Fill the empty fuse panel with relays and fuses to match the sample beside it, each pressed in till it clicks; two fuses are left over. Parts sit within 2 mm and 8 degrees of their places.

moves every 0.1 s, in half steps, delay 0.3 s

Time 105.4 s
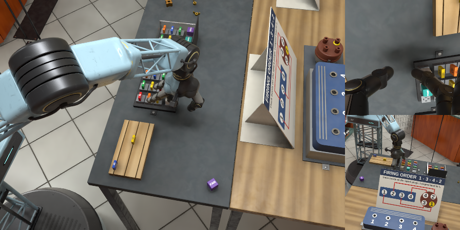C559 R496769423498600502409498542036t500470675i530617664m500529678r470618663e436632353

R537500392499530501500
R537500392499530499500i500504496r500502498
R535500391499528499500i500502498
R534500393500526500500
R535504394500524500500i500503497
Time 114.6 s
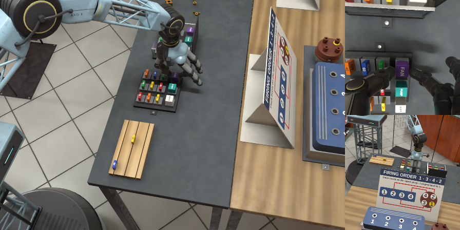C559 R488776467503600500598497480025t500475675i530594676m500523678r470603674e410641411

R452422458t500487500i500516490m500512500r500515489e451418471
R443432450t500487500i500515490m500512500r500510492
R439448449i500512491m500509500r500507494
R441462451i500510492r500505495
R455476461
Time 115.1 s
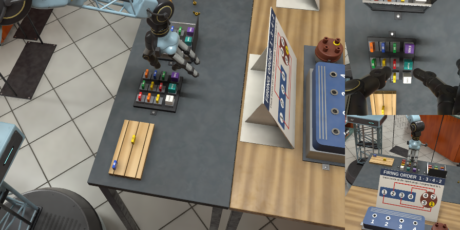C559 R479756459503600500598497479046t500465675i530612666m500533678r470618663e401623404

R471486473r500505496
R485494486
Rt500500501
Rr500504496
hold
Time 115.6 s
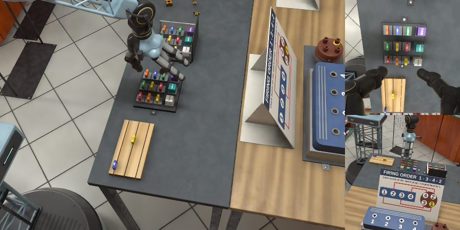C559 R467748449503600500598497480060t500458675i530624657m500540678r470620661e391608396

Rr500503497
Rr500504496
Rr500503497
hold
hold
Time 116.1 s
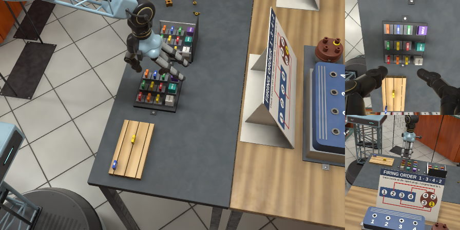C559 R467748449503600500598497480060t500458676i530624657m500540678r470622660e391608396

hold
Rr500503497
hold
hold
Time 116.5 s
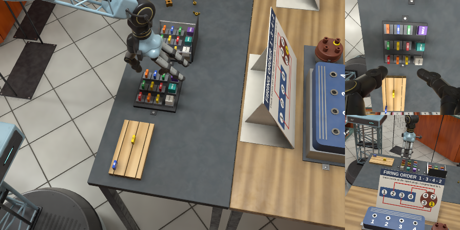C559 R467748449503600500598497480060t500458676i530624657m500540678r470621661e391608396

Rr500503497
hold
Rr500503497
Rr500503497
Rr500503497
Rr500503497
hold
Rr500505496
Rr500506495
hold
Rr500505496
Rr500505496
Rr500505496
Rr500503497
done
